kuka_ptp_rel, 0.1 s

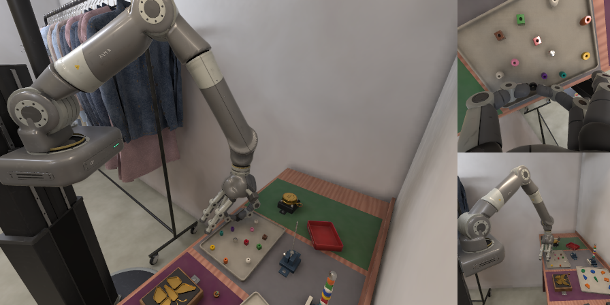R joints -13 50 -8 103 -9 36 153, 580 28 914, -5 -12 -99, -90 -42 9, 10, tips 0 -19 158, 30 113 166, 0 14 160, -30 113 166. Torso joints 913. Base. Camera 588 -534 1431, -6 90 -42, 100 6 0

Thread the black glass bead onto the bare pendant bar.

PTP_REL {A1 1.14, A2 -0.86, A3 -0.05, A4 -1.50, A5 -1.02, A6 2.31, A7 -2.75}
GRIP(6.7)
